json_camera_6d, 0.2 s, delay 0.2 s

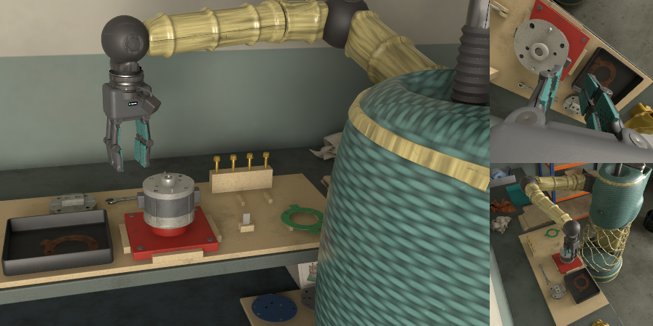R -228 -12 1172, -5 92 39, -85 17 -50, 42. Base. Camera 642, 3 -92 -38
{"arm": {"position": [-0.228, -0.012, 1.172], "rotation": [0.526, 0.360, -0.771, -0.849, 0.168, -0.501], "gripper": 0.042}, "base": [0.000, 0.000, 0.000]}

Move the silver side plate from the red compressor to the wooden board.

{"arm": {"position": [-0.155, -0.003, 1.189], "rotation": [0.286, 0.380, -0.880, -0.958, 0.079, -0.277], "gripper": 0.042}, "base": [0.000, 0.000, 0.000]}
